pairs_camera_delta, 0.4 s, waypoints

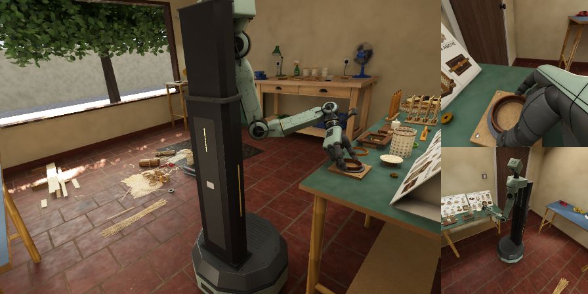R 538 62 969, 46 88 -14, -75 30 -59, 57, tips 19 4 149, 20 108 150, 8 53 80, -13 50 71. Base. Camera 499, -8 -92 -37

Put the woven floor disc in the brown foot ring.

position x=+0 y=-4 z=-2 rotation rx=+0.1 ry=+0.0 rz=-0.1 grip=+10 thumb thumb_x=+0 thumb_y=-8 thumb_z=+0 index index_x=+0 index_y=+8 index_z=+0 middle middle_x=+0 middle_y=+0 middle_z=+5 ring ring_x=+0 ring_y=-1 ring_z=+4 | base forward=+0 left=+0 turn_left=+0.0
